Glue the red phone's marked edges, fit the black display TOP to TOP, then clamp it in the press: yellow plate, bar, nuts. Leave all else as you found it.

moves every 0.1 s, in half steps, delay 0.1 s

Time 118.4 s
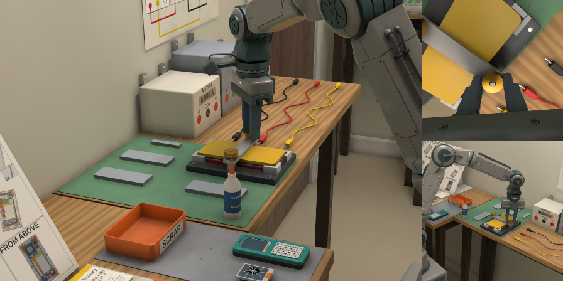C522 R517624563499600501471499596027e552541485

R498500500500548500500
R498500500500548500500
R498500500500546500500
R500500500500500500500
hold
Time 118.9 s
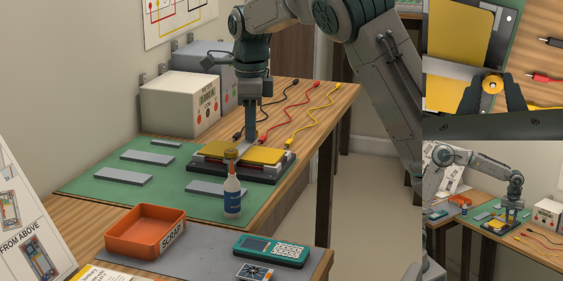C522 R517624563500600501506499600027e549542483

hold
hold
hold
R502500498500504500500
R502500498500528500500
R502500498500552500500
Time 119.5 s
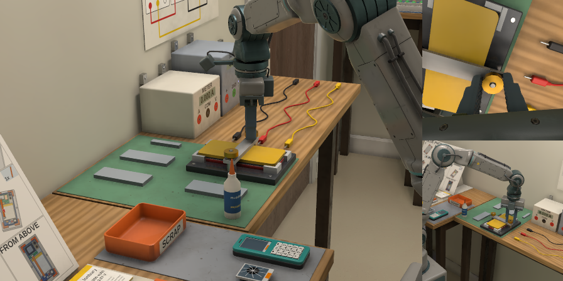C522 R517624563499600501503499600027e550541484

R500500498500542500500
hold
hold
hold
R500500500498462500511
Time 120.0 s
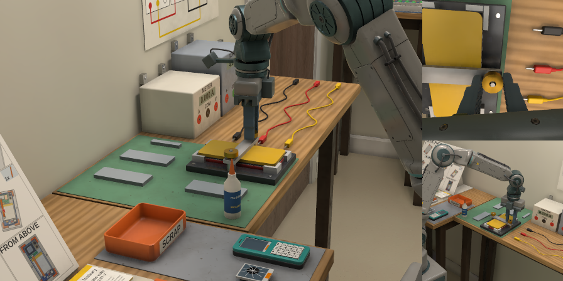C522 R517624563499600501526499597026e548542483

R500500500498424500500
R500500500500406500500
R500500500500406500500
R500500500500404500500
R500500500500410500500
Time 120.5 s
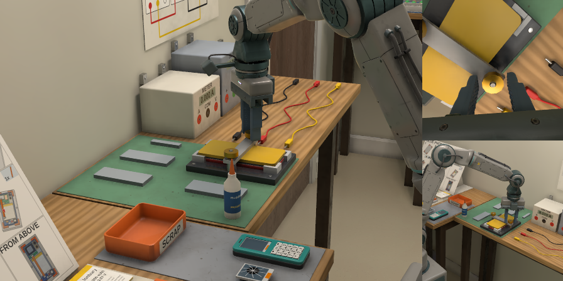C522 R517624563500600501459499591037e552541485

R500498500500442500500
R500500500
hold
hold
R500500500500520500479
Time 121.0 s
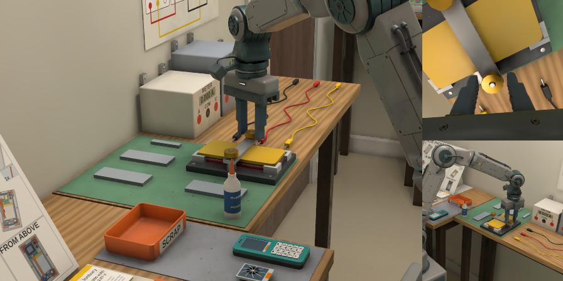C522 R517624563500600501430499572037e555540487

R500500500500540500500
R500500500500548500500
R500500500500548500500
R500500500500548500500
R500500500500548500500
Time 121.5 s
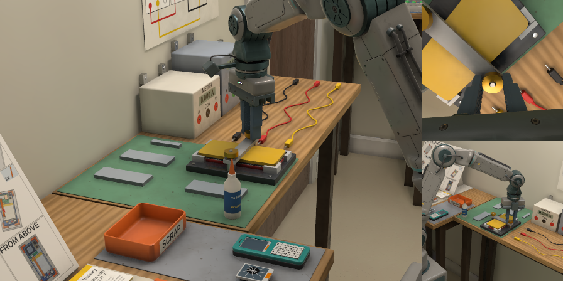C522 R517624563500600501459499591025e553540486

R500500500500550500500
R500500500500498500500
hold
hold
hold
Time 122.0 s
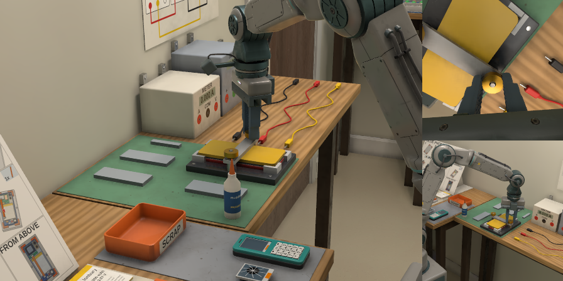C522 R517624563500600501471499596025e552540485

hold
R500500500500528500500
R500500500500552500500
R500500500500544500500
hold
hold
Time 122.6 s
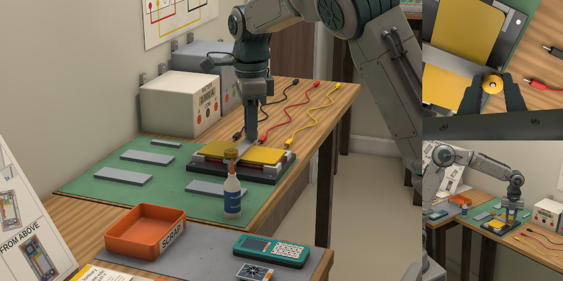C522 R517624563500600501493499600026e551541484

hold
R502500500500502500516
hold
R500500500
hold
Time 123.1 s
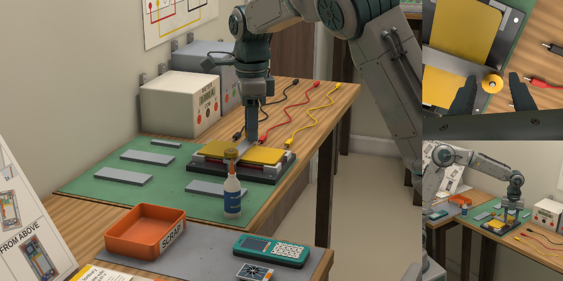C522 R517624563500600501496499600041e551541484

hold
hold
R500484500
R500468498500494500500
R499456494500474500500
R496456489500452500500
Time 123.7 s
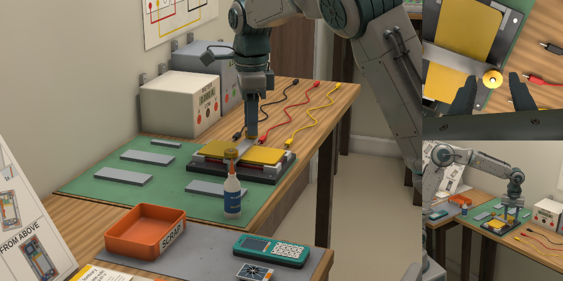C522 R517619562500600500488499599041e553540484

R493468486500424500500
R492486482500404500500
R490498479500394500500
R491500477500390500500
R493500478500388500500
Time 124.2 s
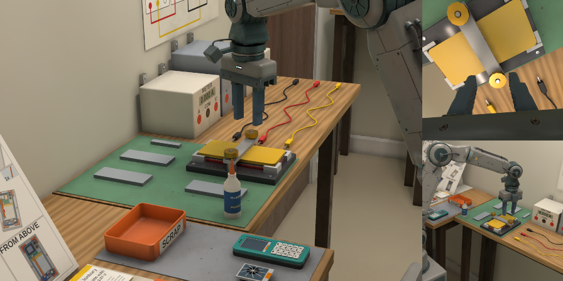C522 R515614557499600501419499558041e560537483

R490500479500390500500
R490500479500390500500
R490500479500390500500
R493500478500390500500
R491500477500390500500
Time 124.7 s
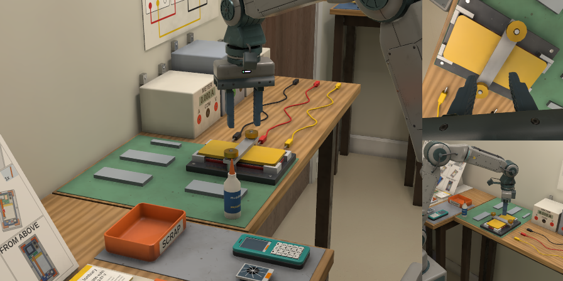C522 R513614552499600501404499473041e564535483

R491500477500388500500
R490500479500388500500
R490502479500390498500
R490500479500390500500
R491500477500390500500
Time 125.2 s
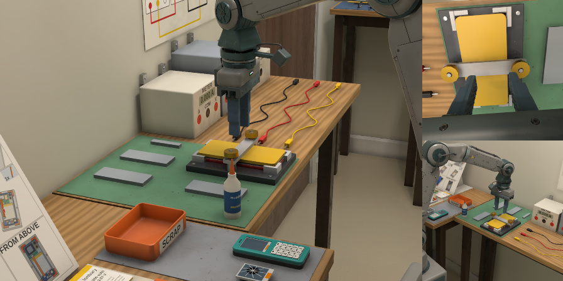C522 R510615546499600500471500404041e568534483

R493500478500390500500
R491500477500390500500
R490500479500390500500
R490500479500390500500
R490502479500392500500
